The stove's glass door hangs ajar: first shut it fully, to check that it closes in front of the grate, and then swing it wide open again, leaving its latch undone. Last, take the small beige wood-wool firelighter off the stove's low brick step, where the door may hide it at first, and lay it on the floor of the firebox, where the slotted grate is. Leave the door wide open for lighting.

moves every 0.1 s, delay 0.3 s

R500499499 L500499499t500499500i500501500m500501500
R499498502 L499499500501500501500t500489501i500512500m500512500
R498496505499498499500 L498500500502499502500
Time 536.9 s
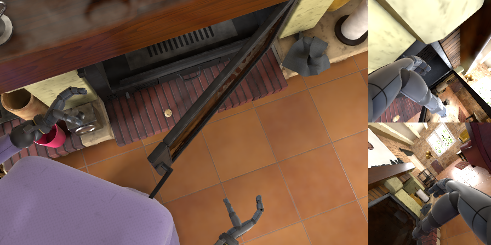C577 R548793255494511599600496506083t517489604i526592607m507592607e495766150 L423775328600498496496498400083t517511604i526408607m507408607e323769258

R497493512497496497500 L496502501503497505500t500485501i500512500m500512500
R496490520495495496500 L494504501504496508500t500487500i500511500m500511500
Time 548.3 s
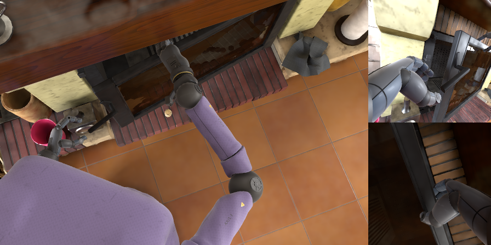C577 R494761366515575565437457564023t518521605i526559606m507559606e544747262 L417792313575553540530527409042t517489605i526431606m507431606e341772218

R514496477499497498500t501518495i500486495m500492498 Li500500501e500502503
R518496472498497498500t501520494i500485494 L501499500i500501500
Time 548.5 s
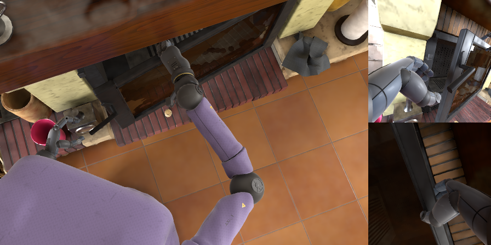C577 R495761364515575565436457564022t518521605i526558606m507558606e546747261 L416793312575553540530527409041t517488605i526431606m507431606e341772217

R523496468498496497500t501522493i500485494e528486474 L504502501499501500500i500500499
R527496464498495497500t501524492i500484494m500492498e531483469 L508506504i500500499
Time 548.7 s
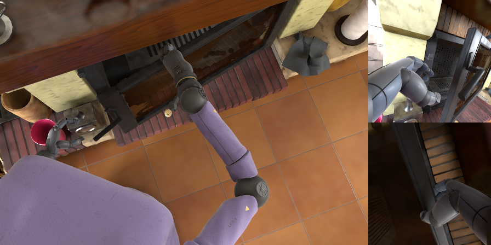C577 R498761360514575564434459563021t518521605i526558606m507558606e550746257 L416793312575553540530527409041t517488605i526431607m507431607e341772217

R531495462498495497500t501525491i500484493e530482465 L516513509498501500500i500499500
R533495462498495496500t502526491i500482493m500490497e528480462 L523520513497502500500i500500501
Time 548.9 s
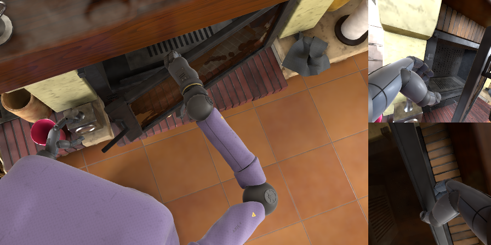C577 R504761351514576563430462561021t518521605i526557606m507557606e556743252 L418794313575553539529526408041t517488605i526432606m507432606e341772218

R534495464498495496500t501523493i500484494m500492498e525477461 L529525517497503500500i500500501
R535494465498495496500t501521494i500487496m500493499e521476461 L533529519496503500500
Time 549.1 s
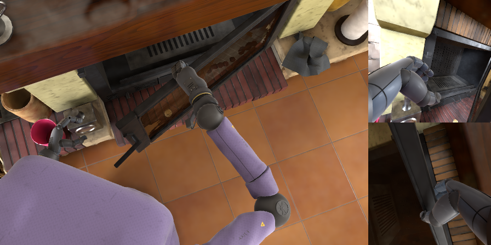C577 R509761345513577562428464559020t517520605i526556606m507556606e563740244 L420796315575554538529525408041t517488605i526431606m507431606e343776221

R537494467499496496500t501520494i500489496m500495499e518476461 L535531520496503500500
R539494468499496496500t501517496i500491497m500496499e514477461 L535531521495503501500
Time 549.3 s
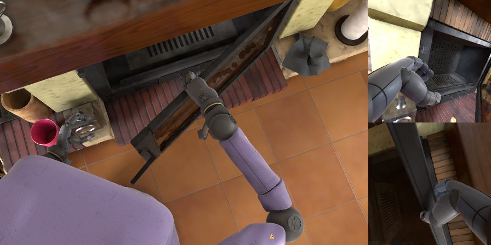C577 R517761337513578562424468557020t517520605i526555606m507556606e569735235 L427802318576555535527523407041t517488605i526431607m507431607e347781228

R540495470499495496500t501514497i500492497m500497499 L534531521494503502500
R541495472499495495500t501512497i500493497m500498499 L534530520494503503500
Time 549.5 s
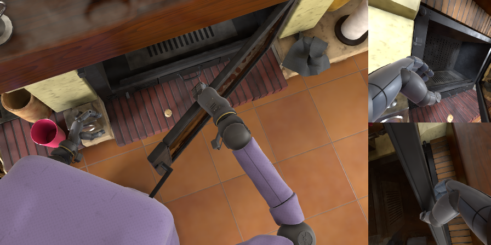C577 R525760329513578562421470554021t517519606i526556606m507556606e573730226 L435809323577556532525520405041t517488605i526431607m507431607e353786235

R542495474499496495500t501510498i500494498 L534530520494503505500
R543495476499496495500 L535530521493503506500
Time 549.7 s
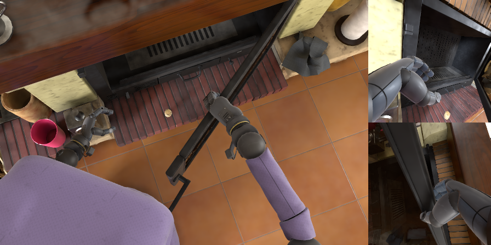C577 R534760323513578561418474551021t516519606i526556606m507556606e575725217 L443816328577558528522516404041t517488605i526431607m507431607e359789242

R544495478499495495500t502510498 L535530521491502508500
R545493479500495495500t502512497 L535530521491502510500
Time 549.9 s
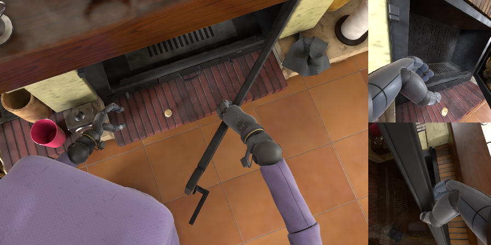C577 R543760317514578561415477548021t516519606i526556606m507556606e576723209 L451824332575562523520513403041t517488605i526431607m507431607e365792250

R546493481500495495500t502513497i500492497m500497499 L535530521491502510500
R546494484500495495500 L534530520491502509500
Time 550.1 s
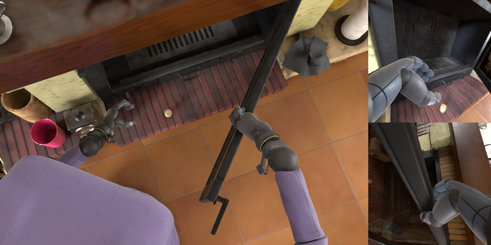C577 R555760311514578561412482544022t516519606i526556606m507556606e576722204 L461833338570569516517506402041t517488605i526431607m507431607e373793258

R546494486501495495500t502514497i500491497m500496499 L530526518492502508500
R546494487501495495500t502513497 L526522515493502508500e538483537
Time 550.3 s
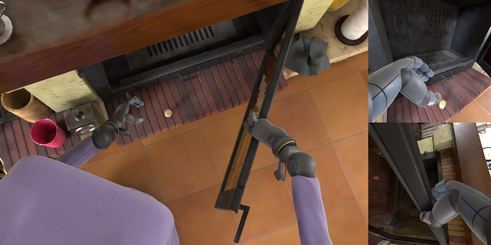C577 R563759308515578561410484542022t517519606i526557607m507557607e576722201 L467838341566574512515502401041t517488605i526431607m507431607e382792267

R547494489501496495500t502512497i500492497 L518515510495501506500e528484531
R547493492502496495500t502511498m500496499 L509508507497500503500e519487520
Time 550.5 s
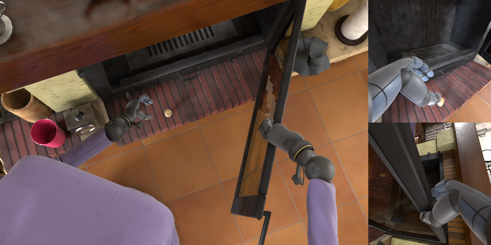C577 R574759305515577562408487537022t517519606i526557607m507557607e575722200 L474844345562578506514497401041t517488605i526431607m507431607e392789274

R546493493502496495500t502510498i500493498 L502503503498500501500e510493510
R544494495501497495500t501509498m500497499 L500499500
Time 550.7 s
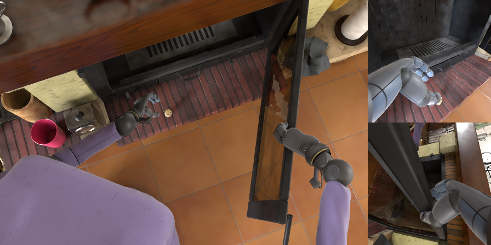C577 R585759303515576563406490534022t517519606i526557607m507557607e576722201 L479848348558582502513494401041t517488605i526431607m507431607e398786281

R539495497501497495500e500502532
R533495498501498496500t501509498i500494498e499501534
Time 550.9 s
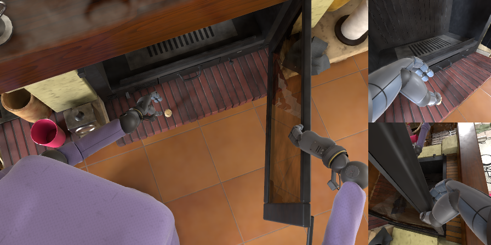C577 R595759302515575565405493530023t517519606i526557607m507557607e576723205 L479850349557582501513492401041t517488605i526431607m507431607e400784283

R525495498501499497500m500497499e498499532
R519498499501498497500t501507499i500495498m500498499e496497530
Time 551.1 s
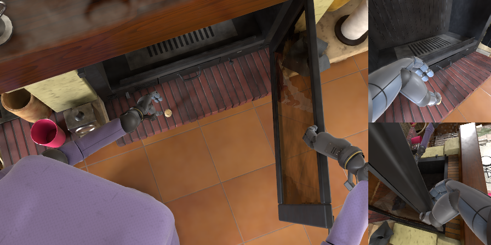C577 R604758301515574565404496526023t517518606i526557607m507557607e576724212 L480850349557582501513492401041t517488605i526431607m507431607e400785283

R512498498t501503500i500498500m500499500e497497525
R507498498t500499500i500501500m500501500
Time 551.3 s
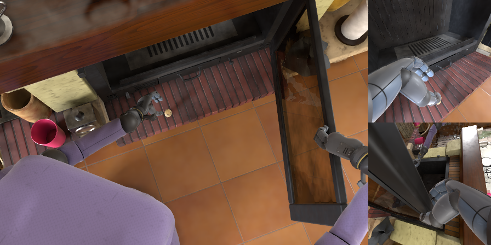C577 R611758302515573566403498525024t517518606i526557607m507557607e575724218 L479850349557582501513492401041t517488605i526431607m507431607e400784283

R503498498t501497500i500503500m500503500
Rt501495500i500505500m500505500
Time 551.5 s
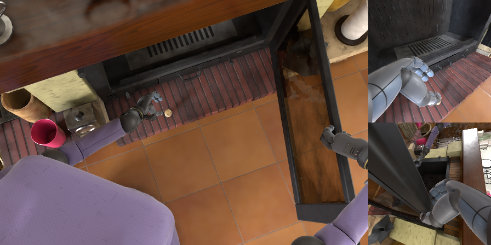C577 R614758302515572567403499522025t516517606i526558607m507558607e574723223 L479850349557582501513492401041t517488605i526431607m507431607e400785283

Rt501485499i500516499m500517499
hold
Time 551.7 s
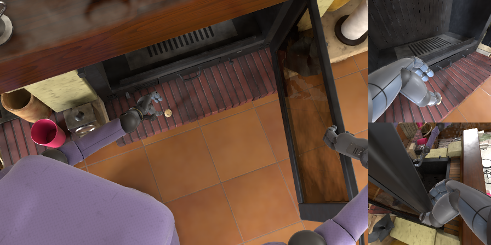C577 R615758302515572567403499523028t516516606i526560607m507560607e574722225 L479850349557582501513492401041t517488605i526431607m507431607e400784283

Rt500493499i500511499m500511499
Rt500499500
